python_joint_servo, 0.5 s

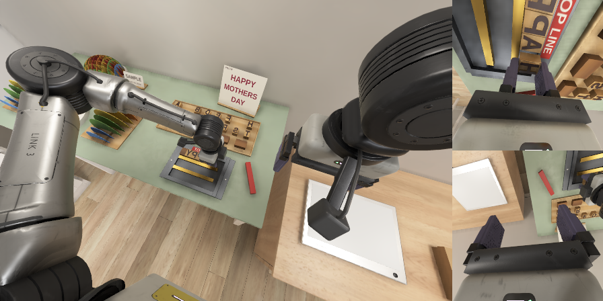R joints 117 31 -85 120 120 -94 91, 360 -79 319, 0 0 -100, 0 100 0, 94. L joints 104 37 -120 121 89 -66 -9, 428 152 50, 0 0 -100, 100 1 0, 31. Torso joints 297. Camera 220 23 567, 44 17 -88, 36 -93 0
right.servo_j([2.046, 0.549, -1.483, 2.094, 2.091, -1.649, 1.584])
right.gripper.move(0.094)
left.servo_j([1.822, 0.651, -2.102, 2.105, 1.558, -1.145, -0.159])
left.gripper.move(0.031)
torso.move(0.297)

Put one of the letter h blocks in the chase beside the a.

left.servo_j([1.786, 0.656, -2.119, 2.095, 1.515, -1.126, -0.153])
left.gripper.move(0.041)
